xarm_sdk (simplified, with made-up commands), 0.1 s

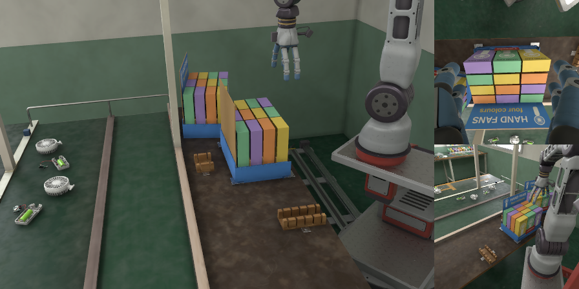R 363 -350 350, 0 0 -100, 59 81 0, 126, tips 18 -74 147, 18 74 146, -18 74 147, -18 -74 146. Base. Camera 1546 492 834, -62 -63 -47, -70 72 -4
arm.set_servo_cartesian([363.3, -350.0, 349.9, 179.9, 0.1, 143.8])
arm.set_gripper_position(850)
arm.move_thumb(18.5, -74.2, 146.6)
arm.move_index(18.4, 74.2, 146.2)
arm.move_middle(-18.4, 74.0, 146.8)
arm.move_ring(-18.4, -74.3, 146.5)
base.move(0.0, 0.0, 0.0)

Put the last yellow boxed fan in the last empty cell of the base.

finish()
